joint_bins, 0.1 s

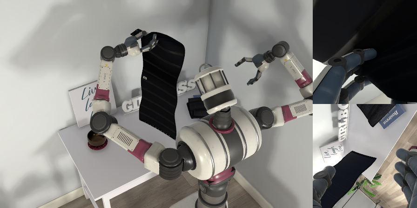R joints 133 105 84 116 114 89 -4, 378 -448 1233, 48 42 -76, -74 -26 -62, 98, tips 0 -59 146, 23 57 147, 0 57 147, -23 57 147. L joints 93 28 126 71 152 60 -14, 562 4 1501, -11 -99 10, 62 1 79, 0, tips 0 6 143, 23 8 142, 0 -10 150, -23 12 141. Torso joints 280. Camera -673 724 2370, 64 -38 -67, -52 -85 -2

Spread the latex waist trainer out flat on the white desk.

128 128 128 128 128 128 128 200 128 128 128 128 128 128 128 128 128 128 128 128 128 128 128 128 128 128 128 0 128 128 128 128 128 128 128 128 128 128 128 128 128
